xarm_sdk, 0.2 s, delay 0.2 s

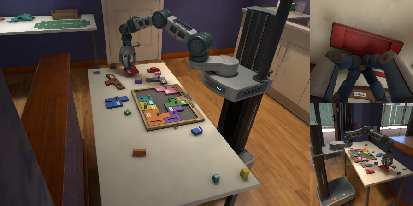R 463 -523 61, 0 0 -100, 57 82 0, 7, tips 0 -13 156, 14 0 157, 0 14 157, -12 0 157. Base. Camera 991 853 729, -40 -73 -56, -88 47 3
arm.set_servo_cartesian([462.9, -523.5, 60.8, 180.0, 0.1, 145.2])
arm.set_gripper_position(39)
arm.move_thumb(0.0, -12.7, 155.6)
arm.move_index(14.0, 0.0, 156.7)
arm.move_middle(0.0, 13.7, 156.9)
arm.move_ring(-12.2, 0.0, 157.0)
base.move(0.0, 0.0, 0.0)

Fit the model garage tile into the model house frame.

arm.set_servo_cartesian([453.5, -446.2, 104.5, 180.0, 0.3, 144.7])
arm.set_gripper_position(0)
arm.move_thumb(0.0, 5.4, 144.5)
arm.move_index(-17.2, 0.0, 136.0)
arm.move_middle(0.0, -16.6, 135.4)
arm.move_ring(19.0, 0.0, 135.2)
